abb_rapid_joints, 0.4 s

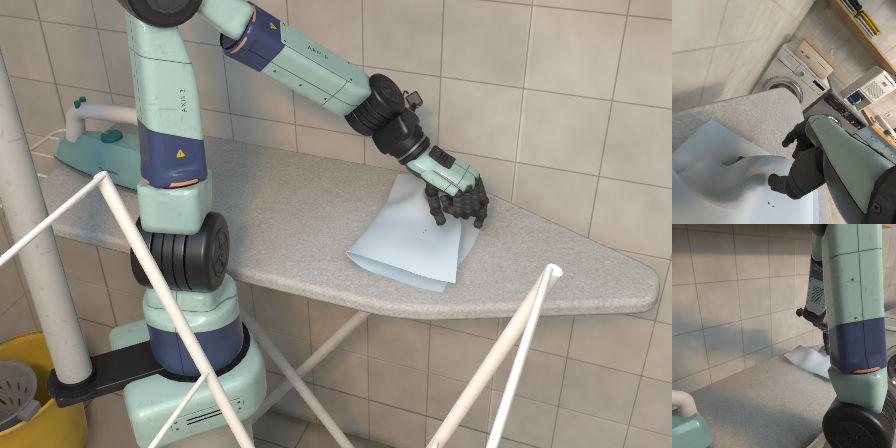R joints -58 10 -53 123 -54 33 95, 462 -41 928, 10 -10 -99, 69 -71 14, 29, tips 15 16 124, 15 77 126, 7 43 74, -10 40 65, -21 39 59. Camera -118 -987 1699, 29 76 -58, 92 -38 -3
MoveAbsJ [-58.0,10.3,-53.3,122.9,-54.2,33.2,94.9], vmax, fine, tool0;
g_MoveTo 29.4;
Set_thumb [14.9,16.0,124.4];
Set_index [14.8,77.5,125.7];
Set_middle [6.6,43.4,73.9];
Set_ring [-9.8,39.7,65.5];
Set_little [-21.4,39.2,59.0];

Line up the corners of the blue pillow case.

MoveAbsJ [-47.0,11.1,-47.6,118.2,-35.5,32.5,74.2], vmax, fine, tool0;
g_MoveTo 29.0;
Set_thumb [15.2,16.0,124.6];
Set_index [14.7,77.2,125.8];
Set_middle [6.6,43.6,74.6];
Set_ring [-9.9,39.9,66.5];
Set_little [-21.3,39.2,59.3];
